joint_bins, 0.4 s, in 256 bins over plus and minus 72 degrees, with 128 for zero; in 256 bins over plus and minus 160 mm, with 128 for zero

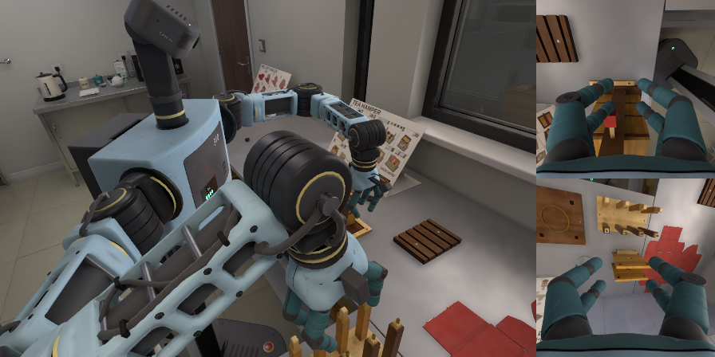R joints 105 78 -74 117 106 -101 -5, 411 -300 404, 20 15 -97, 64 73 24, 59, tips 18 -38 131, 19 38 131, -19 38 131, -19 -38 131. L joints 85 44 -87 105 -94 90 -79, 459 154 210, 0 1 -100, -77 -64 0, 30, tips 19 23 131, 19 -23 130, -19 -23 131, -19 23 131. Torso joints 782. Base. Camera 403 -534 753, -23 81 -54, 97 22 -9

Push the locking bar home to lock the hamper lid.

128 128 128 128 128 128 128 136 128 128 128 128 128 128 128 128 128 128 128 128 127 137 128 137 128 128 128 69 128 128 128 128 128 128 128 128 128 128 128 128 128 128 128 128
